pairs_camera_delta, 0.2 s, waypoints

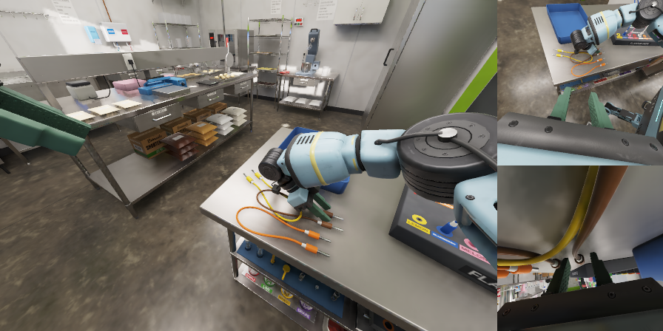R 224 135 485, 74 67 11, 39 -55 74, 36. L -207 -35 194, 61 37 70, 48 53 -70, 32. Base. Head 0 37. Camera 1286, 0 -80 -60

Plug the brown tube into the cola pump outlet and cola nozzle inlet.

R: position x=+0 y=+2 z=+2 rotation rx=+0.0 ry=-0.3 rz=+0.4 grip=-36 | L: position x=+0 y=+0 z=+1 | base forward=+0 left=+0 turn_left=+0.0 | head pan=-0.2 tilt=+0.0
